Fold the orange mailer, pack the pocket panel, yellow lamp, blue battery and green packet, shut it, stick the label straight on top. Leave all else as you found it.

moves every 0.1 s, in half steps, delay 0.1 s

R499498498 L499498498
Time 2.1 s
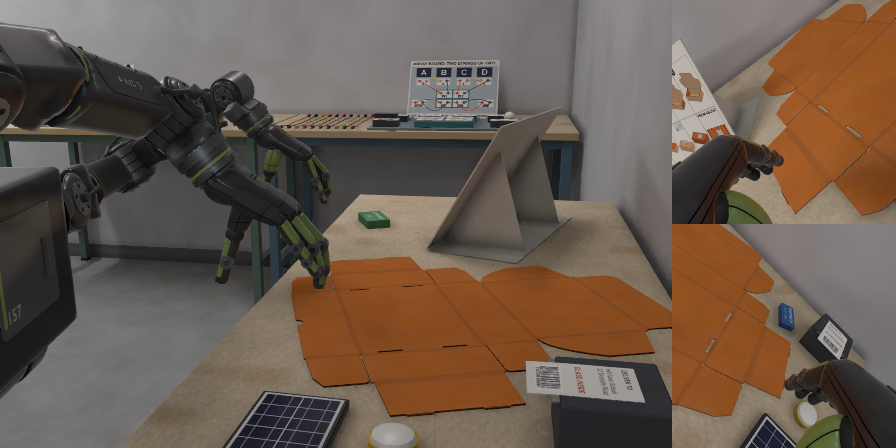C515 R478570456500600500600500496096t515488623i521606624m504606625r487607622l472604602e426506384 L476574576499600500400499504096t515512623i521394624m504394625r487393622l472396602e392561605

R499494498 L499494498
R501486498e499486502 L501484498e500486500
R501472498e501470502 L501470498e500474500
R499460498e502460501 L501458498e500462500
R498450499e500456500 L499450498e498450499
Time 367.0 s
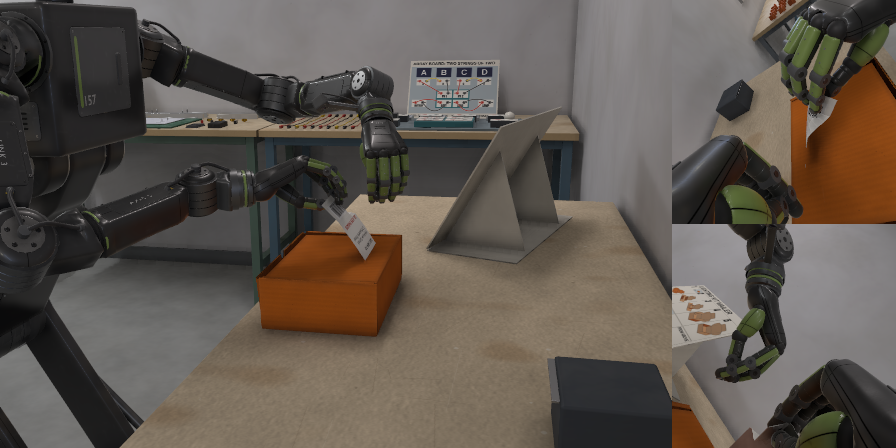C515 R494569542581559506553423536000t513545622i521555626m504555624r487565622l473569609e394565470 L514571564501600491490509599000t515442618i522454623m505452624r487449622l473447609e465534649

hold
hold
hold
R502504500488496503500
R504510499476490504500
R496516499482492503500
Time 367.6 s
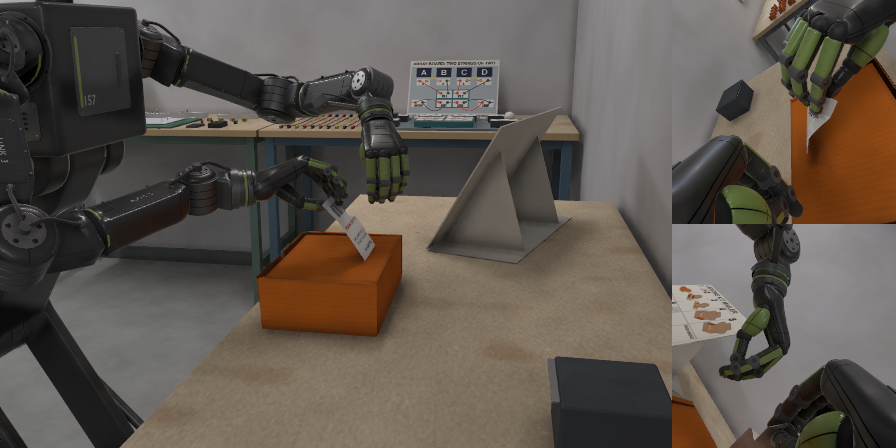C515 R495569541580560505553426541000t513545622i521555626m504555624r487565622l473569609e395563469 L514571564501600491490509599000t515442618i522454623m505452624r487449622l473447609e465534649

R484522502
R476526504
R476524504
R479524505e483510504
R483528504
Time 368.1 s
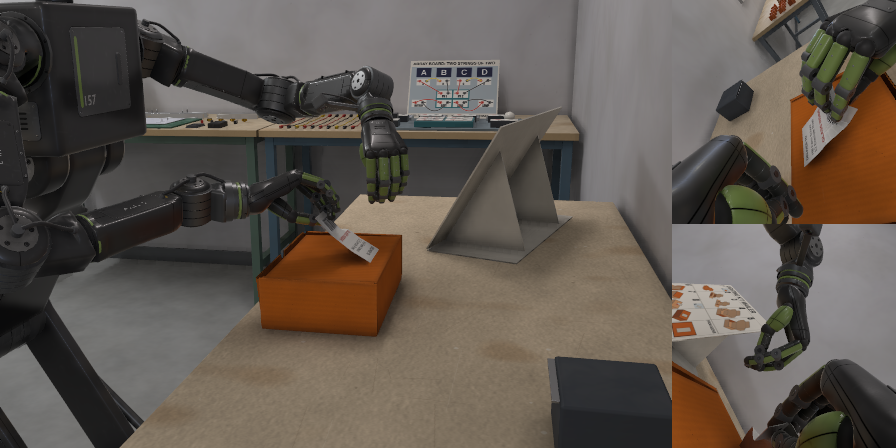C515 R490576542579561504553429546000t513545622i521555626m504555624r487565622l473569609e392564468 L514571564501600491490509599000t515442618i522454623m505452624r487449622l473447609e465534649

R484530502
R484528502
R490516501
R496504501
hold
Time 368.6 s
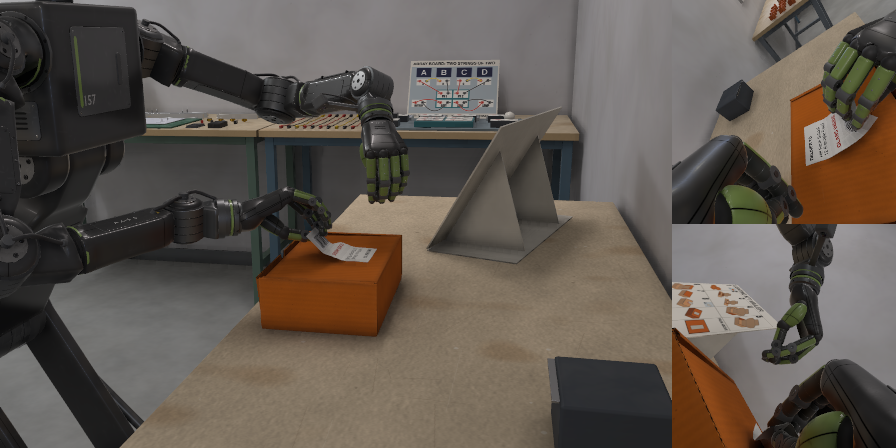C515 R487583543579561504552429546000t513545622i521555626m504555624r487565622l473569609e387567470 L514571564501600491490509599000t515442618i522454623m505452624r487449622l473447609e465534649

hold
Rt500499500i500504501m500504500r500505500
Rt500499500i499504500
Ri498504500m501504499r500505500
Rt500500501i499504500m501504499r500504500
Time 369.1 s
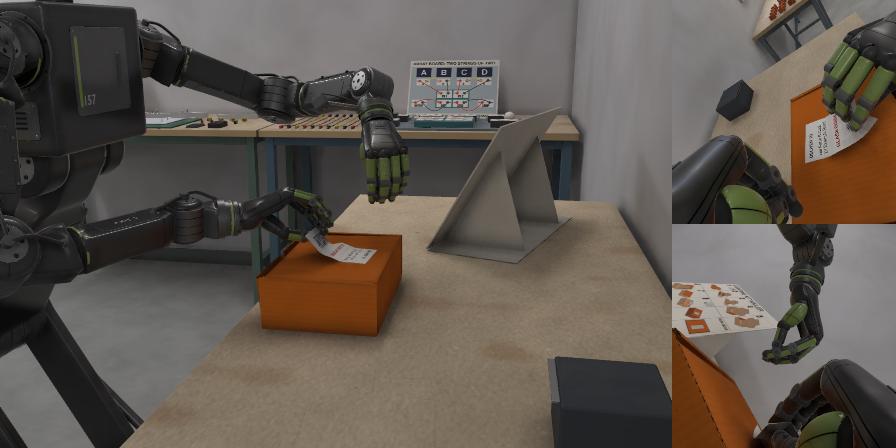C515 R487583543579561504553429546000t513545622i521558626m504558624r487570622l473569609e387567470 L514571564501600491490509599000t515442618i522454623m505452624r487449622l473447609e465534649

Rt500501500i500504500m500504499
Ri501504500m500504499
Ri501504500m500505500
Ri501504500m500506501
Rt500499500i501504500m500506501
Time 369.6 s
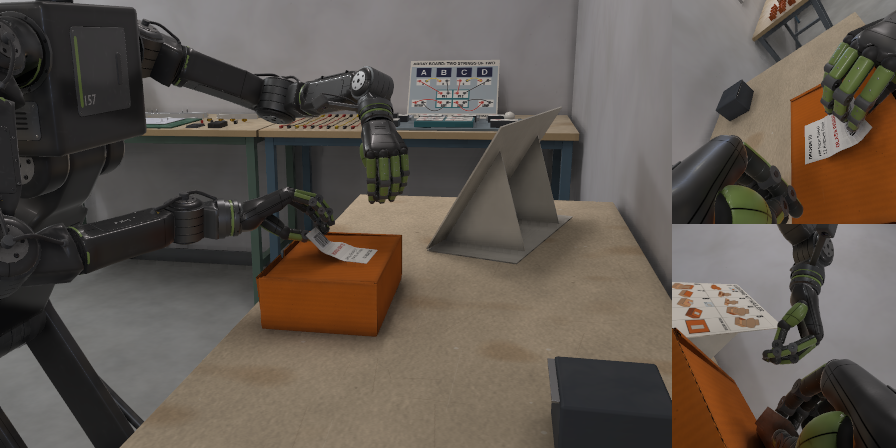C515 R487583543579561504553429546003t513546622i521564626m505565623r487573622l473569609e387567470 L514571564501600491490509599000t515442618i522454623m505452624r487449622l473447609e465534649

Ri500505500m500506501
Ri500506500m500506500
Ri500506500m500506500
R498498499i501505500
R497498495500496500500
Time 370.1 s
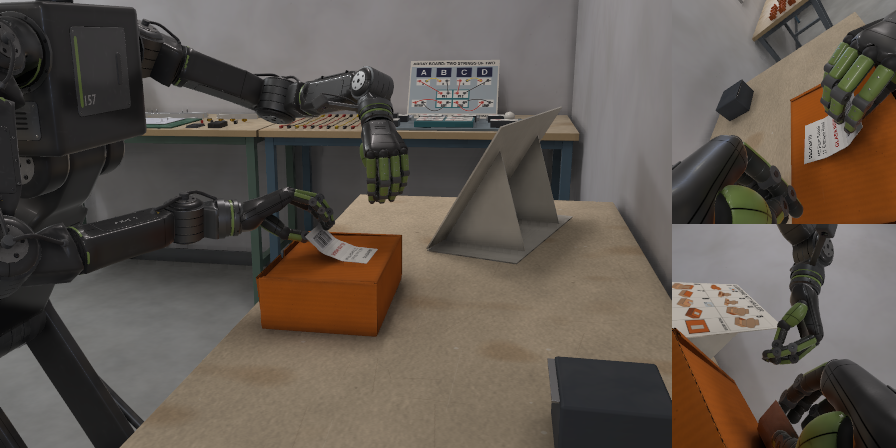C515 R487583543579561504553429546013t513545622i521572626m505575624r487573622l473569609e387567470 L514571564501600491490509599000t515442618i522454623m505452624r487449622l473447609e465534649

R494498491500490500500i500501500
R495496489500488500500
R495498489500488500500
hold
hold
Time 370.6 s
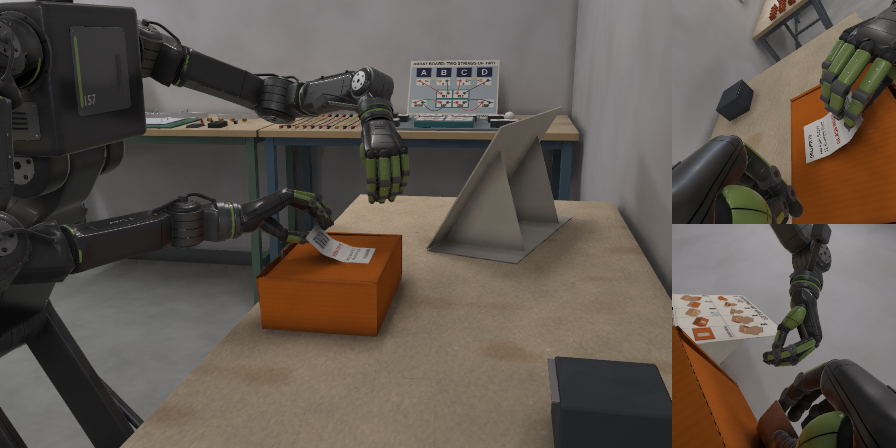C515 R487583541579561510549429551015t513545622i522574626m505576624r487573622l473569609e386564467 L514571564501600491490509599000t515442618i522454623m505452624r487449622l473447609e465534649

hold
hold
L487506458e510498475
L474514416
L470518400500502500500
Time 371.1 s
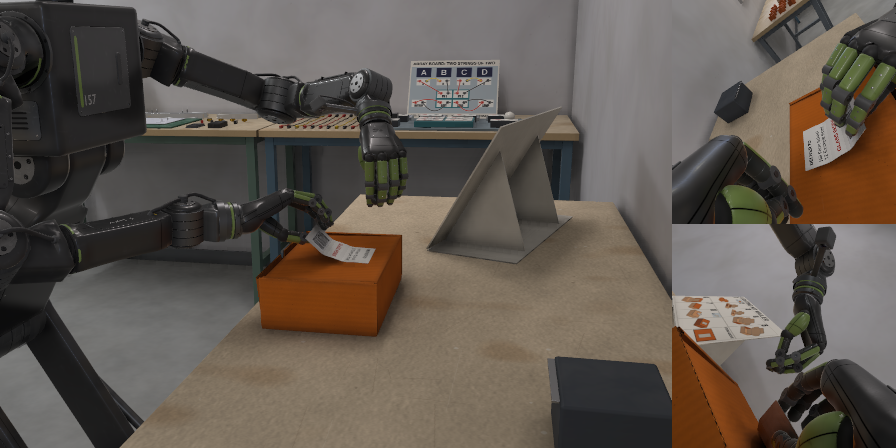C515 R487583541579561510549429551015t513545622i522574626m505576624r487573622l473569609e386564466 L512573558501600491490509599000t515442618i522454623m505452624r487449622l473447609e465534647

L471520404
L470534417
L471546437
L481540468
L494528491
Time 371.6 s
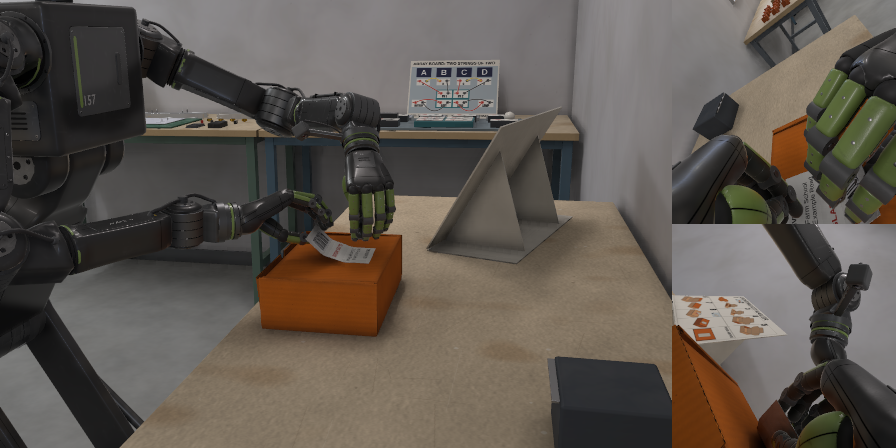C515 R487583541579561510549429551015t513545622i522574626m505576624r487573622l473569609e386564466 L505582536500600492491508599000t515442618i522454623m505452624r487449622l473447609e467538630

L499518502
L499512502
L499512502
L498510500
L499508502
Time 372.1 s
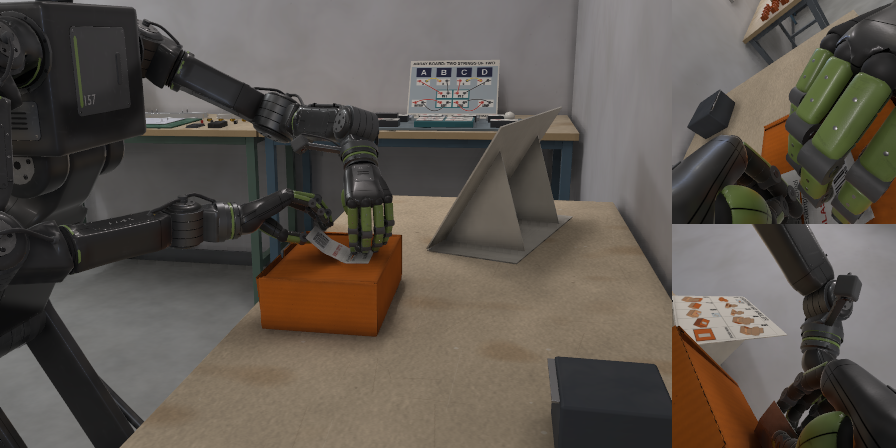C515 R486583541579561510549429551015t513545622i522574626m505576624r487573622l473569609e386564466 L505586536501600491490509599000t515442618i522454623m505452624r487449622l473447609e466541629

hold
hold
R500498502
R499500504
R498500507
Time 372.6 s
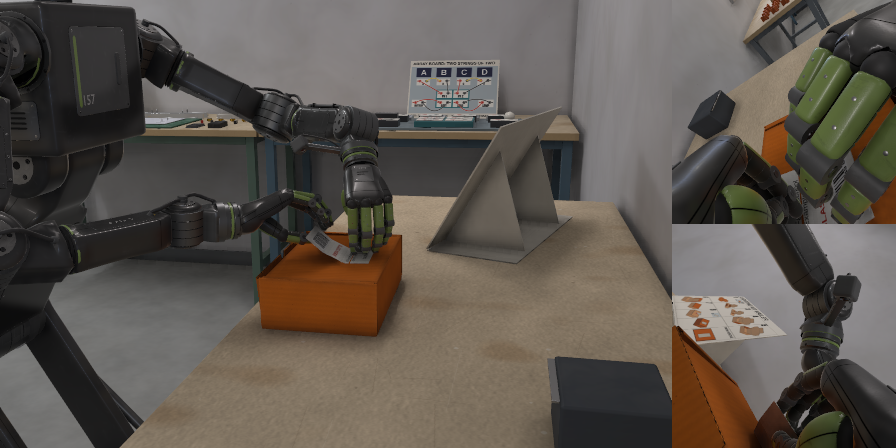C515 R487583541579561510549429551015t512545622i522574626m505576624r487573622l473569609e386564466 L505586536501600491490509599000t515442618i522454623m505452623r487449622l473447609e466541629

R498500507
R498500507
L497508503
hold
hold
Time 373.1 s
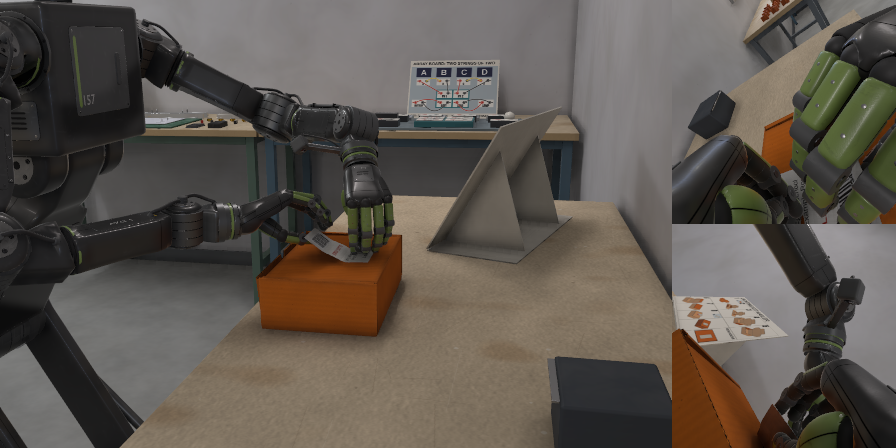C515 R486583542579561510549429551016t512544622i522574626m505576624r487573622l473569609e386565467 L505586536501600491490509599000t515442618i522454623m505452624r487449622l473447609e466541629

hold
R496498501 L497506503
R490500502
R485500504 L497504503
R477496506
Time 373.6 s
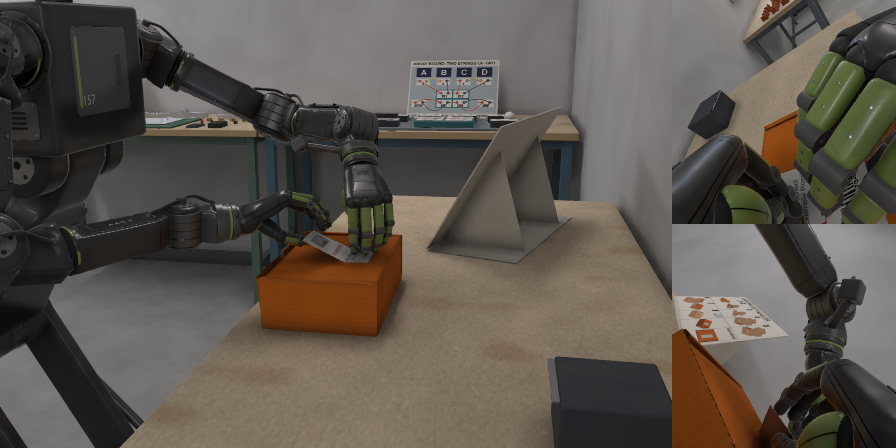C515 R485584542578561510549429551017t512543623i522574626m505576624r487573622l473569609e385565467 L505586536501600491490509599000t515442618i522454623m505452624r487449622l473447609e466541629

R459490510
R442486515t501503499e474496488 L499504504
R438474516
R445464510
R456464491
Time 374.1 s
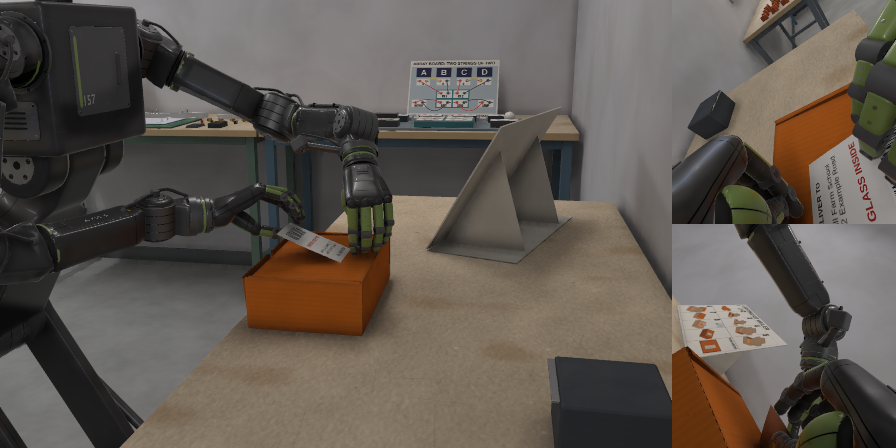C515 R473580545579561511548429551015t512545622i522574626m505576624r487573622l473569609e380565465 L505586536501600491491509599000t515442618i522454623m505452624r487449622l473447609e466541629

R470466471
R480468456
R485470450
R486472446e476450456
R489474449
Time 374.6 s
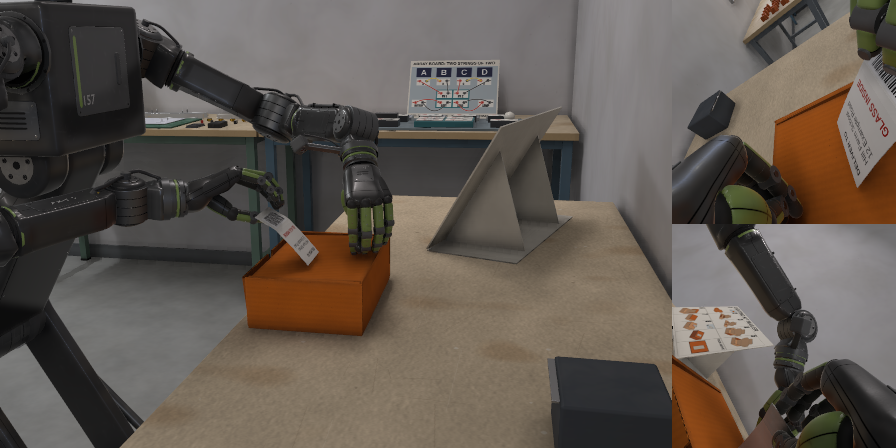C515 R467571534578561510549429550014t512545622i522574626m505576624r487573622l473569609e373556456 L505586536501600491491509599000t515442618i522454623m505452624r487449622l473447609e466541629

R494482470
R496494493
hold
hold
hold
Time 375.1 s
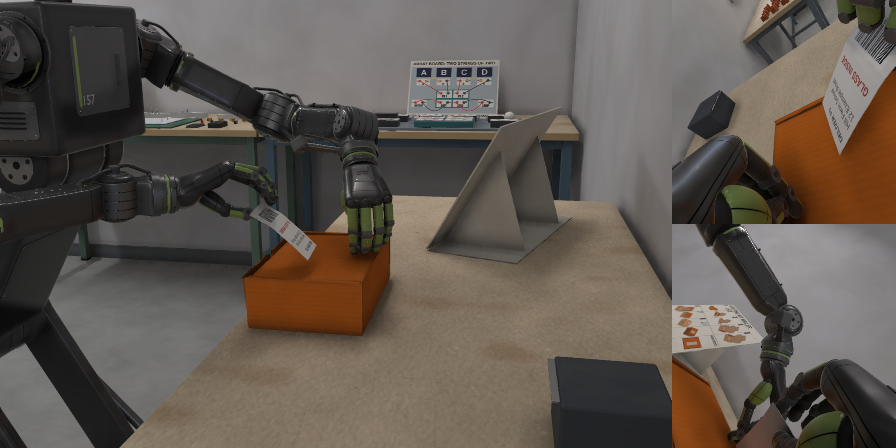C515 R466569528578561510549429550014t512545622i522574626m505576624r487573622l473569609e370550450 L505586536501600491491509599000t515442618i522454623m505452624r487449622l473447609e466541629

hold
R500500502
R501500504
hold
hold
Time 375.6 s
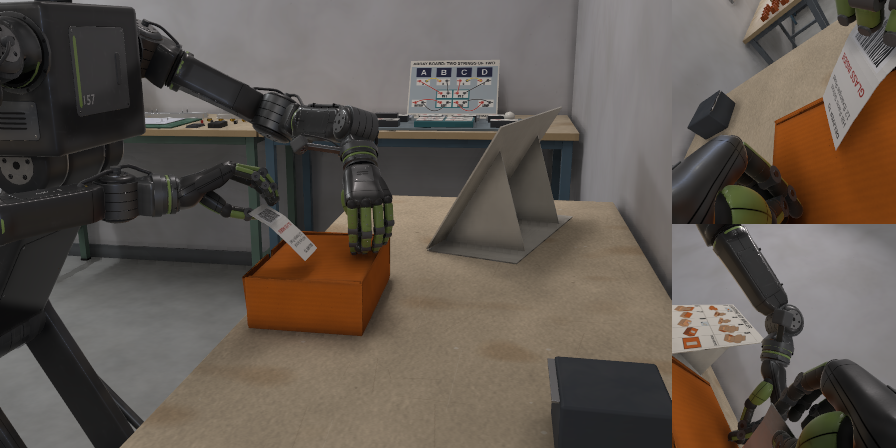C515 R466569529579561510549429550014t512545622i522574626m505576624r487573622l473569609e370550451 L505586536501600491491509599000t515442618i522454623m505452624r487449622l473447609e466541629

hold
hold
hold
hold
hold
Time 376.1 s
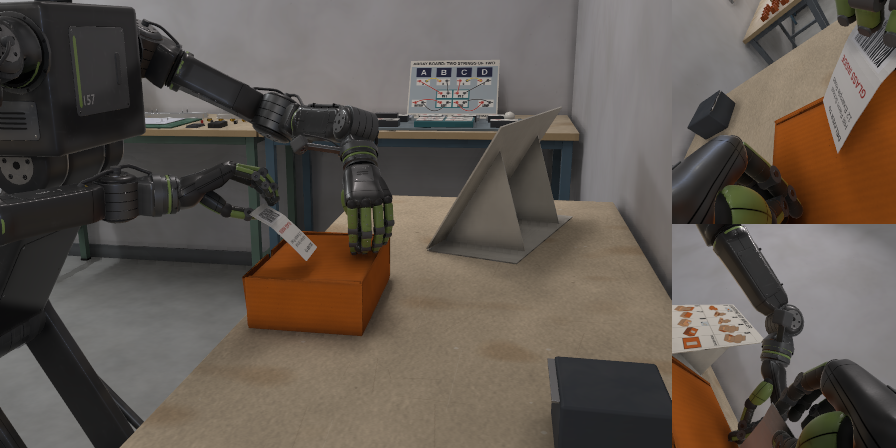C515 R466569529579561510549429550014t512545622i522574626m505576624r487573622l473569609e370550451 L505586536501600491491509599000t515442618i522454623m505452624r487449622l473447609e466541629

L501470527
L503438553
L508434579
R501498506 L508454597e493474578
R517500516 L511464607
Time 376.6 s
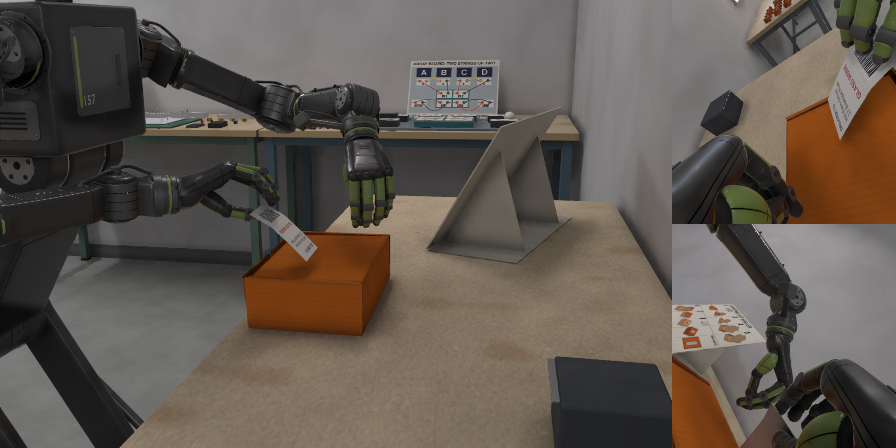C515 R466569529579561510549429550014t512545622i522574626m505576624r487573622l473569609e370550451 L506576548501600491490509599000t515442618i522454623m505452624r487449622l473447609e466538638

R534500526500504500500 L511468598500500500500
R543502532500506500500 L507482560
R544502534 L501492520
R543502532498504500500
R541500531500506500500 L498498499
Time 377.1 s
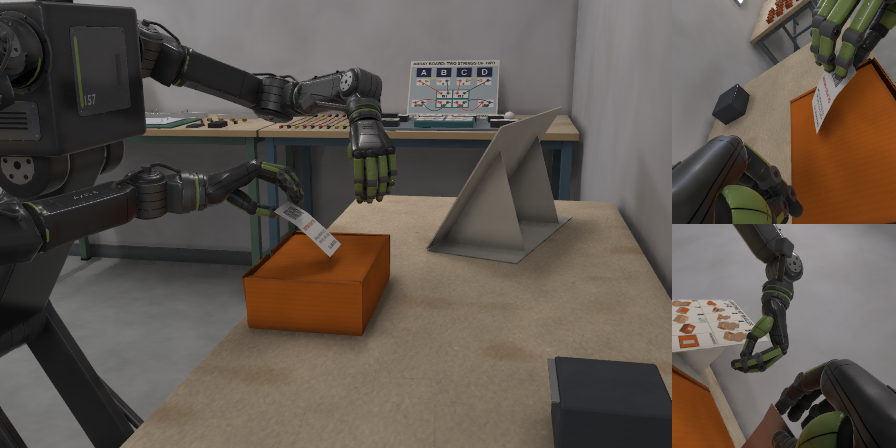C515 R476570536579561508550429549014t512545622i522574626m505576624r487573622l473569609e380556457 L508571565501600491490509599000t515441618i522454623m505452624r487449622l473447609e463534652

R541500531500506500500
R539502529e545514532
R523514519500502500500e524510523
R506524507e500512515
R492528502e486514510
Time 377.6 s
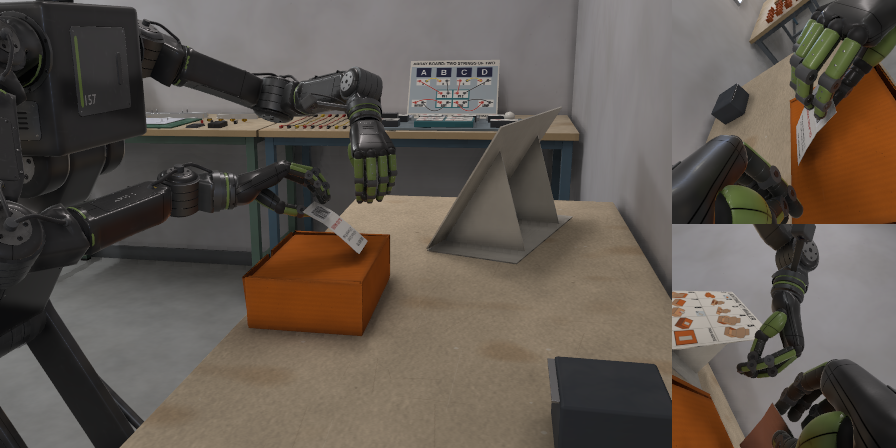C515 R486573543579561504552429548014t512545622i522574626m505576624r487573622l473569609e391561465 L508571565501600491490509599000t515441618i522454623m505452624r487449622l473447609e463534652

R486528502
R484528502
R486526502
R488528503
R490526502
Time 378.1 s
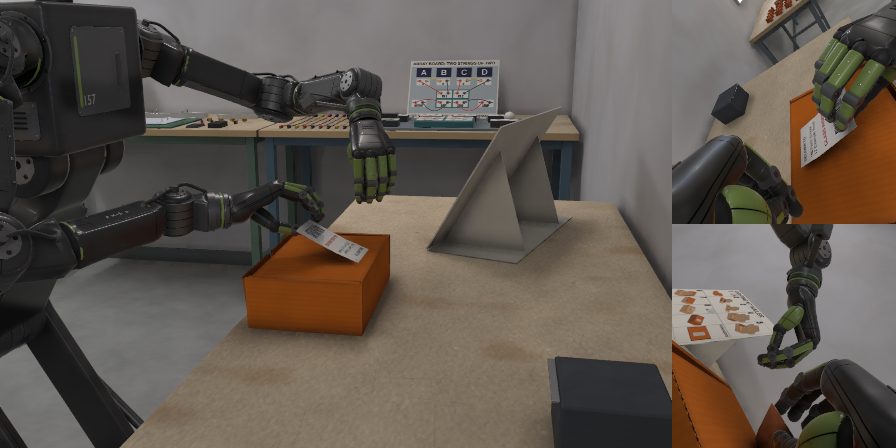C515 R483581544579561505552429548014t512545622i522574626m505576624r487573622l473569609e386565468 L508571565501600491490509599000t515441618i522454623m505452624r487449622l473447609e463534652

R492514502
R496504499
hold
hold
R498498500
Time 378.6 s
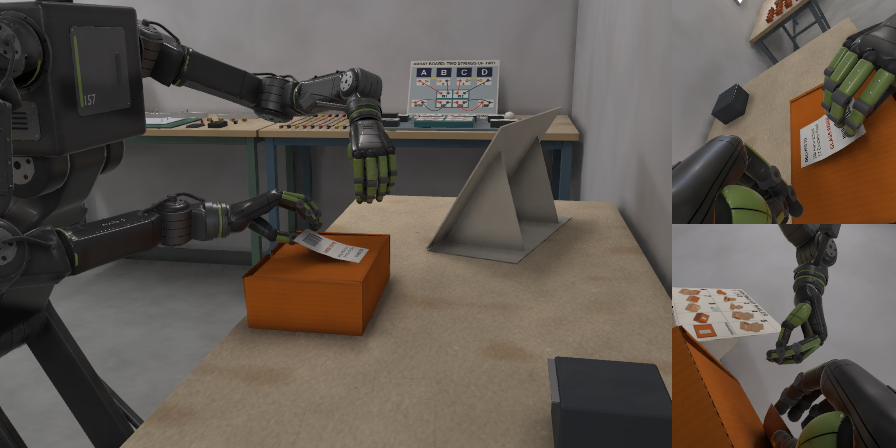C515 R482584544579561505552429548014t512545622i522574626m505576624r487573622l473569609e384567469 L508571565501600491490509599000t515441618i522454623m505452624r487449622l473447609e463534652

hold
hold
R498496499
hold
hold
hold
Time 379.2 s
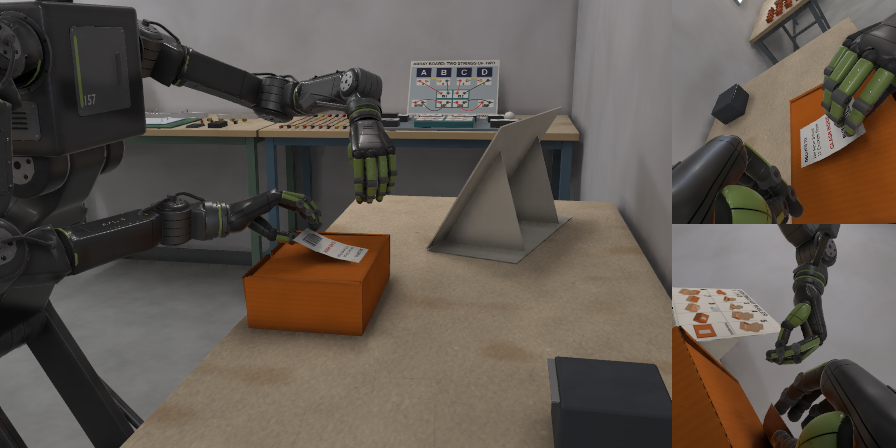C515 R482584544579561505552429548014t512545622i522574626m505576624r487573622l473569609e384567469 L508571565501600491490509599000t515441618i522454623m505452624r487449622l473447609e463534652

L490506459
L481516418500502500500
L476518399500504500500
L477520403500504498500
L473534418500504498500
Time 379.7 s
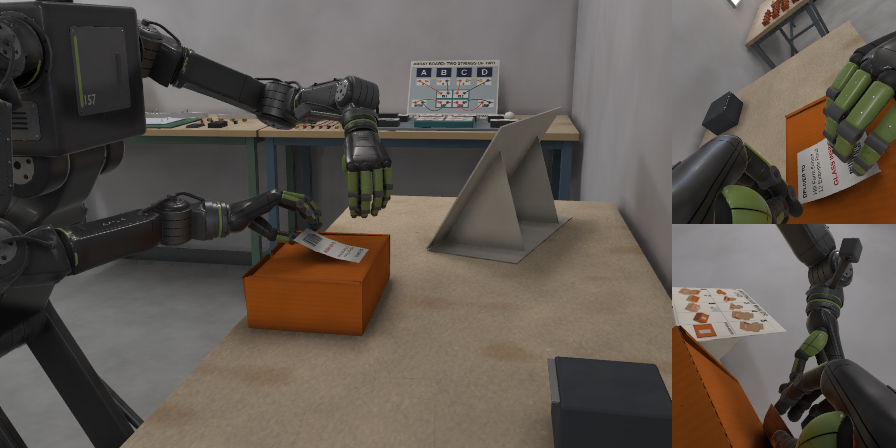C515 R482584544579561505552429548014t512545622i522574626m505576624r487573622l473569609e384567469 L505575548500600491492509599000t515441618i522454623m505452624r487449622l473447609e466536642

L474546441
L484540469500502500500
L494526491
L498518500e498504499
L499514502e499502502
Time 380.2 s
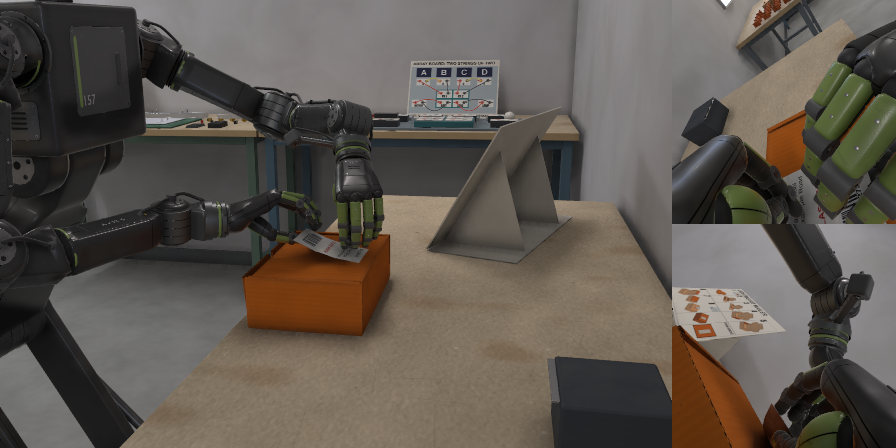C515 R482583544579561505552429548014t512545622i522574626m505576624r487573622l473569609e384567469 L501585537500600492494508599000t515441618i522454623m505452624r487449622l473447609e466541631

L499512502e498504500
L499512502
R498498500 L499510502
hold
hold
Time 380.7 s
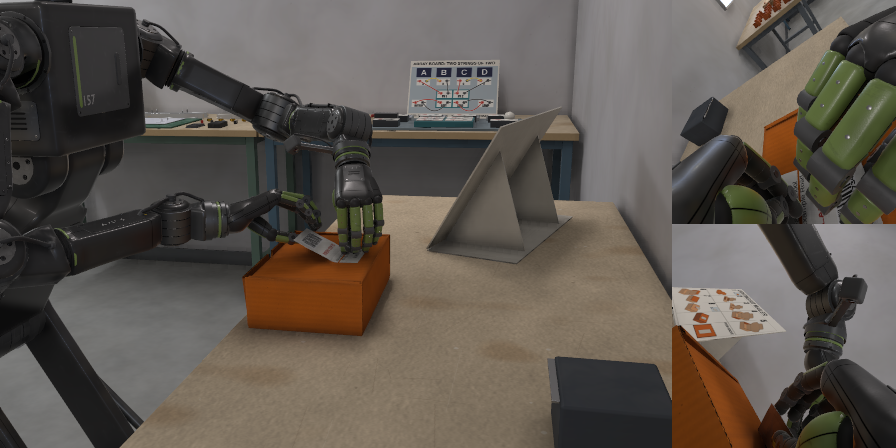C515 R482584544579561505552429548015t512545622i522574626m505576624r487573622l473569609e384567469 L501586537501600491494509599000t515442618i522454623m505452623r487449622l473447609e466541631

R500498500503500514500
R502498501506500530500
R504498501507500535500
R504500501508500537500e553456474
R502500501508500537500
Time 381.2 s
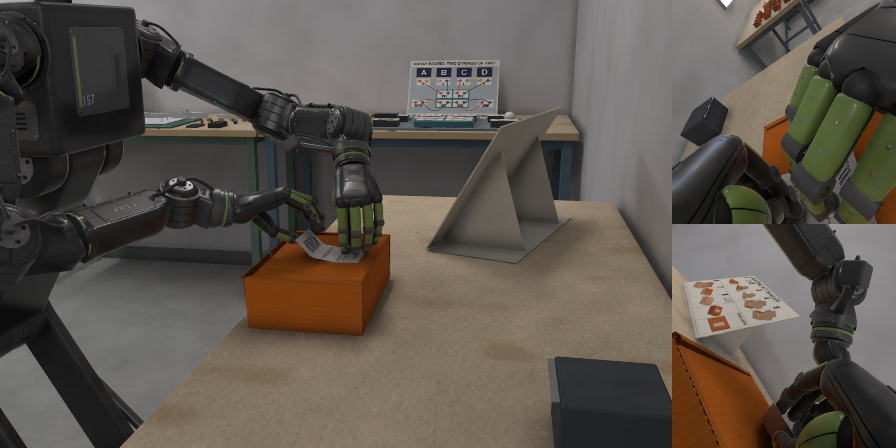C515 R482584544565576507566439544015t512545622i522574626m505576624r487573622l473569609e390562466 L501586537501600491494509599000t515442618i522454623m505452623r487449622l473447609e466541631

R500498500508500537500
R500500500509500537500
R502498501509500537500
R502498501508500537500
R500498502507498535500e541456491
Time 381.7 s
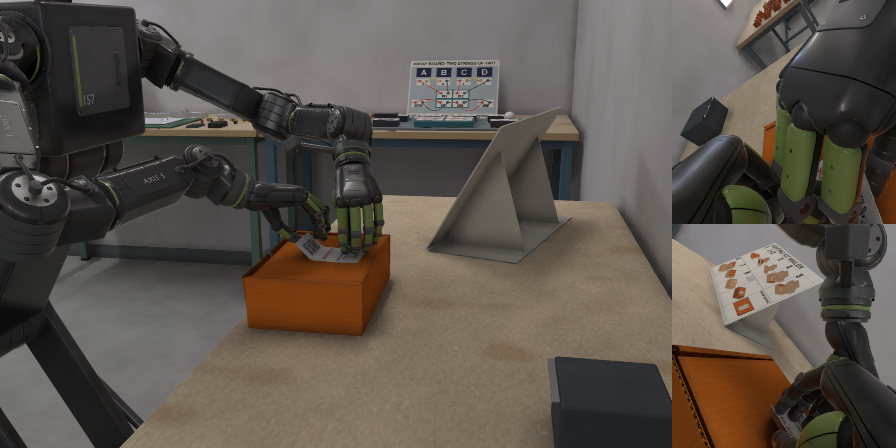C515 R482585544535593514583462541015t512545622i522574626m505576624r487573622l473569609e403551461 L501586537501600491494509599000t515442618i522454623m505452623r487449622l473447609e466541631

R496498501507498527500i500501500m499500501
R494498500505500519500
R490498502503500512500
R491498504
R494498501i499500499
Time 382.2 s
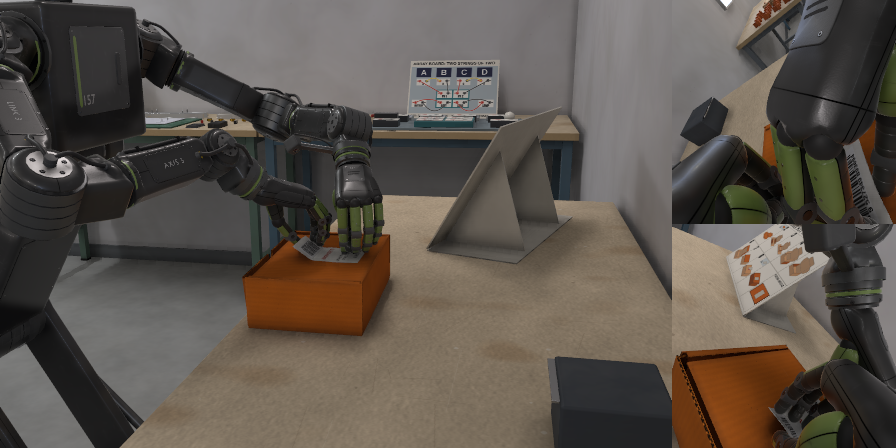C515 R480585544517597518589477540015t513545622i522575626m504576625r487573622l473569609e409544460 L501586537501600491494509599000t515442618i522454623m505452623r487449622l473447609e466541631

hold
hold
hold
R495498503
R486498503
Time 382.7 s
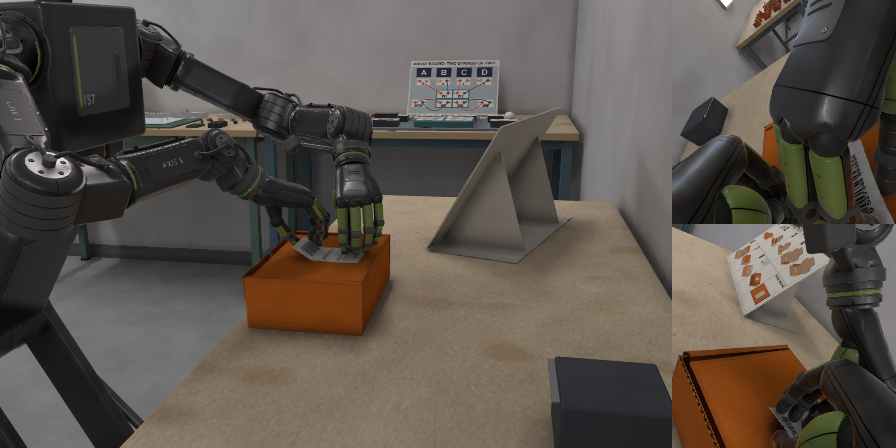C515 R480585544517597518589477540015t513545622i521575625m504576625r487573622l473569609e409544460 L501586537501600491494509599000t515442618i522454623m505452623r487449622l473447609e466541631

R483498504
R485498504
R488498503
hold
hold
